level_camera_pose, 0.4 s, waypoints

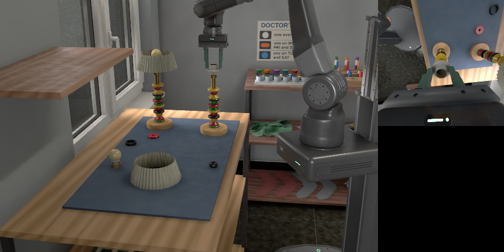R 87 410 1815, 0 100 0, -97 0 24, 43. Base. Camera 699, -1 34 94, 100 2 0
R522602704500600500403500524043 B500500500

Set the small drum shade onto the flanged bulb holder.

R519601694500600500401500515062
